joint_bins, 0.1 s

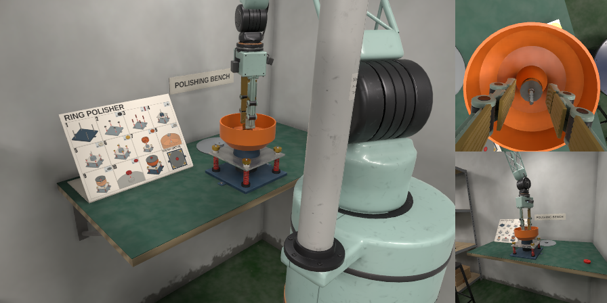R joints 26 35 121 0 25 92, 610 -281 219, 0 0 -100, -88 47 0, 50. Torso joints 227. Base. Camera -265 608 625, 68 -62 -39, -67 -74 1

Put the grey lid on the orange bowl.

128 124 127 128 134 128 81 128 128 128 128
